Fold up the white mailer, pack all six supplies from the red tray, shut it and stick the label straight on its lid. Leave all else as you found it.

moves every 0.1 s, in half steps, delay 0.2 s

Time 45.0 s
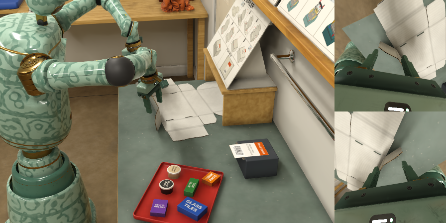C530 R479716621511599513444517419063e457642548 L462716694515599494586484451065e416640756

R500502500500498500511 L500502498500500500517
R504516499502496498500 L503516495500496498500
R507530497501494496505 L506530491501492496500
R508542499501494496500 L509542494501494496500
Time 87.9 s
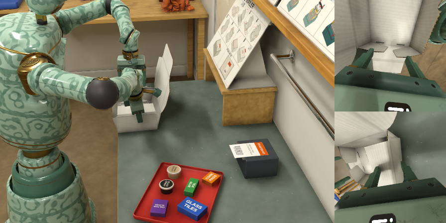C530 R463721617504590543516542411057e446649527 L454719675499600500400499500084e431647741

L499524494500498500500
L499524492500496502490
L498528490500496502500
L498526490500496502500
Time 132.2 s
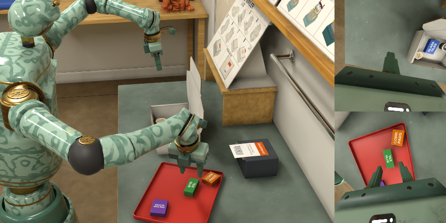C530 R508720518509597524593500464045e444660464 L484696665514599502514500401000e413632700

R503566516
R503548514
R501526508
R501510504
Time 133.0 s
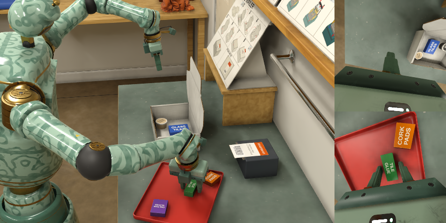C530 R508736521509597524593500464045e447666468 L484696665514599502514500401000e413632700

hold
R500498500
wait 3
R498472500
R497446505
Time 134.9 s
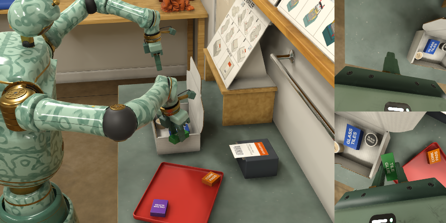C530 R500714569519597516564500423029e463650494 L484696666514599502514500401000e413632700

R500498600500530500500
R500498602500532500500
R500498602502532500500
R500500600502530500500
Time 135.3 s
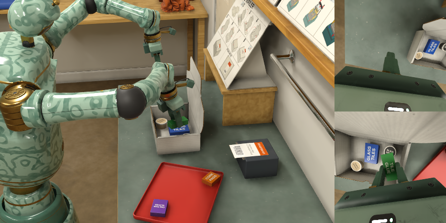C530 R501714590523597511544499410029e466648518 L484696665514599502514500401000e413632700

R502500597502530500500
R502502597500530500500
R502518587500526500500
R501542571502522500500
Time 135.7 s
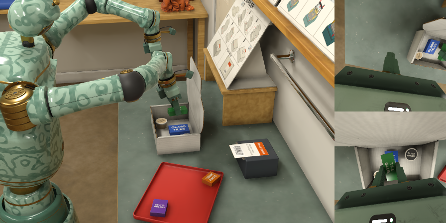C530 R502714612525597505522499403029e463649543 L484696665514599502514500401000e413632700

R501570540502514500500
R501586514e485550529
R500578500e494542509
R501558496e495532505
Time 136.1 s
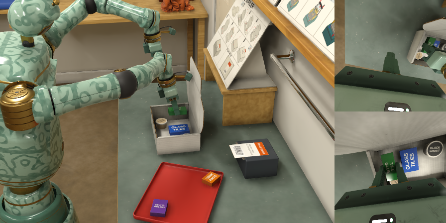C530 R502727622525597503512500401029e457659558 L484696666514599502514500401000e413632700

R500534498
R500514498
R500504498
R500504498
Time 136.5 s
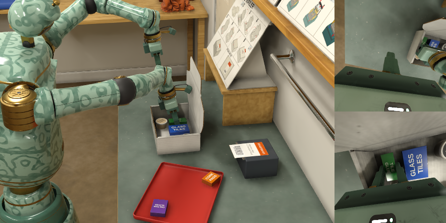C530 R502735622526597503512500401029e456664559 L483696665514599502514500401000e413632700

hold
hold
R500500500500500500500
hold
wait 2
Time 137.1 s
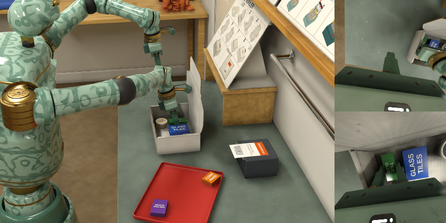C530 R502735622527596503512499401029e456664559 L484696665514599502514500401000e413632700

R500500498500500500511
hold
hold
hold
R498496500
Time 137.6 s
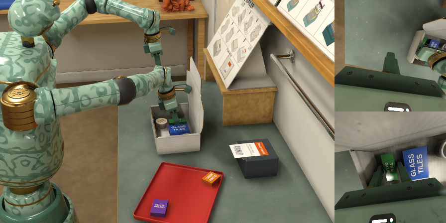C530 R502736622527596503512499401040e456664559 L484696666514599502514500401000e413632700

R498468498500500502500
R500430498
R498410490500496500500
R496410478500494500503
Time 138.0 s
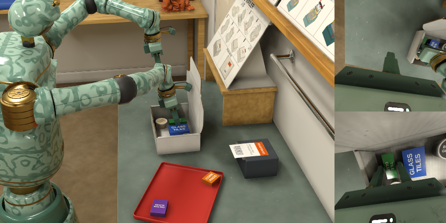C530 R503728622526597503512500401040e457660558 L484696666514599502514500401000e413632700

R495436450500486500500
R490470421500476500500e536458396
R486492401500472500500
R485498397500472502503
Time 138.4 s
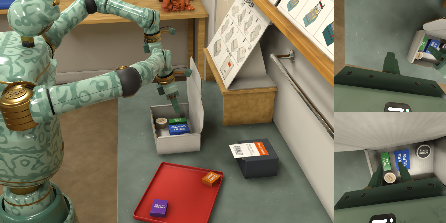C530 R501715612526596506522500403043e463649542 L484696666514599502514500401000e413632700

R486500399500472500500
R486500399498470500500
R485500397498470500500
R487500397498472500503
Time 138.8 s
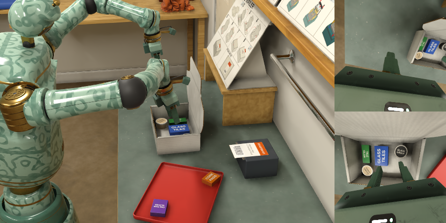C530 R498715590524596512543500410046e466647516 L484696666514599502514500401000e413633700

R487500397498472500500
R485502397498472500500
R485502397498470500500
R485502397498470500504
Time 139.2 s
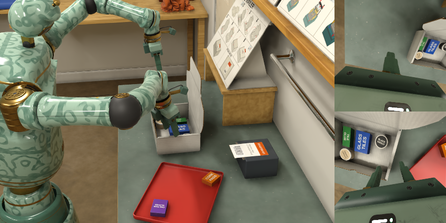C530 R494715568521596516561500421049e462649492 L484696666514599502514500401000e413633700

R485502397498472500500
R485500397500472500500e441508411
R485500395500472500500
R485502395498472500503
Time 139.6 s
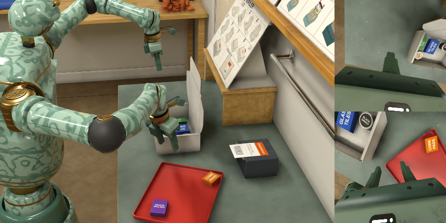C530 R491715547517596520577500436053e451651472 L484696665514599502514500401000e413633700

R485502397498470500500
R483502397498470500500
R483502395498472500500
R485500395498472500504
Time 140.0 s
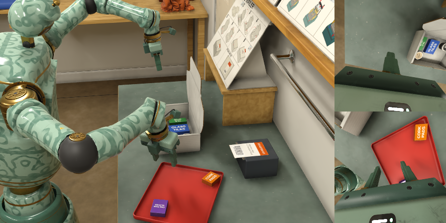C530 R487715525512596524589500454056e436654457 L484696665514599502514500401000e413633700

R485500397498472500500
R485500397498472500500
R485500409498476500500
R487500427498480500500
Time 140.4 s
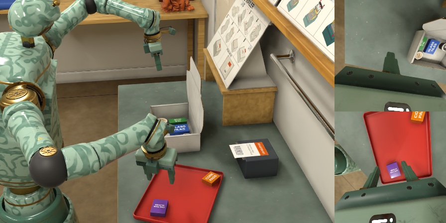C530 R484715503507596526597500474060e421656448 L484696665514599502514500401000e413633700

R492500455498488500500
hold
R500500498
hold
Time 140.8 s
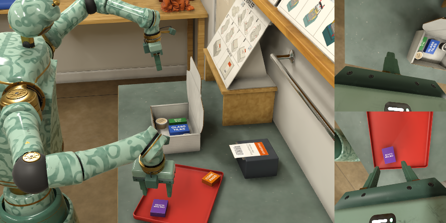C530 R482715492504597526599500484060e416657446 L484696665514599502514500401000e413632700

hold
R499514508
R499536518500502500500
R498560525
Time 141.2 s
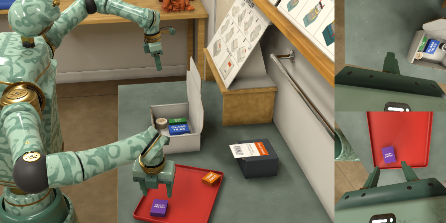C530 R482716493504597526599500483060e417657446 L484696665514599502514500401000e413632700

R501576528500502498500
R500572524e522508510
R501554516
R499532508
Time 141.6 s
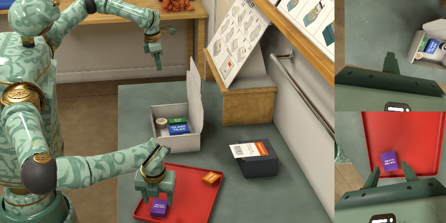C530 R482731498504597525598500482060e421659448 L484696665514599502514500401000e413632700

R499516504
R500506502
hold
hold
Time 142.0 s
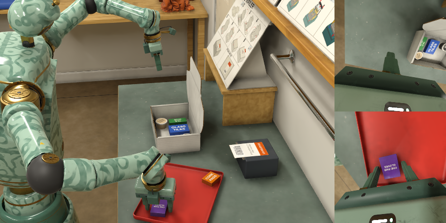C530 R482736500505597525598500482060e423660449 L484696665514599502514500401000e413632700

R498498500500500500472
hold
hold
hold
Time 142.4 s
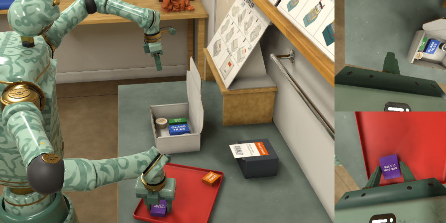C530 R482736500505597525598500482044e423660449 L484696665514599502514500401000e413632700

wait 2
R500472500
R501444504500502500500
R501434530500514502500
R503438562500526502500
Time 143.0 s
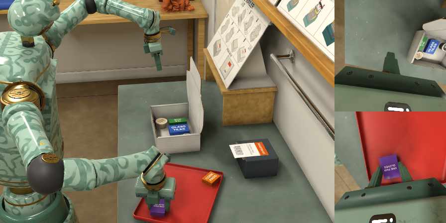C530 R483732500505597525598500482043e422659448 L484696665514599502514500401000e413632700

R508456588502536502500
R509474602502540500500
R510482608502544500500e569484544
R507482606502544502500
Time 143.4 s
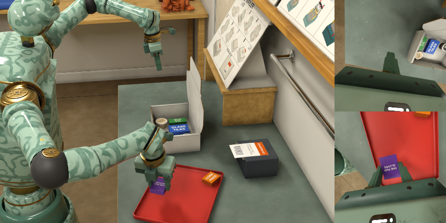C530 R484721514510597524592500461043e430657453 L484696666514599502514500401000e413632700

R507482606502544502500
R507482606502544500500
R507484604502544500500
R507484604502544502500
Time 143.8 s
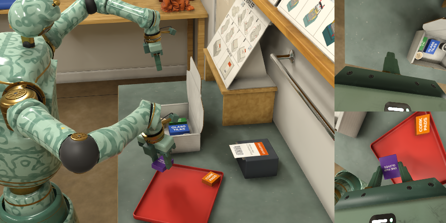C530 R487717537517597519575500433043e446652466 L484696665514599502514500401000e413632700

R507486604502544502500
R507488604500544502500
R505492605500546500500
R505498605502544500500
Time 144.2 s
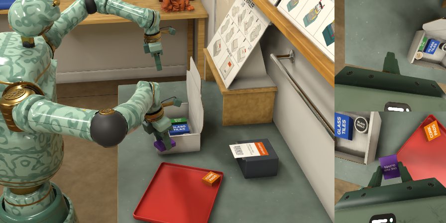C530 R489715559522597512549500413043e460647488 L484696665514599502514500401000e413632700

R506512599502542500500
R505532582502536502500
R501564549502522500500
R501588516
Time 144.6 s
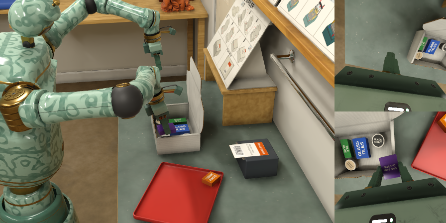C530 R491716581525597504518499402043e466645513 L484696666514599502514500401000e413632700

R500584500
R499564496
R498538498
R500516498
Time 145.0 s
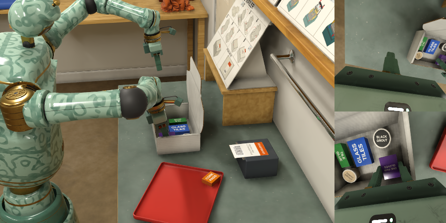C530 R491732585526597503512500401043e467655518 L484696665514599502514500401000e413632700

R500504498
hold
hold
R500500498500500502511
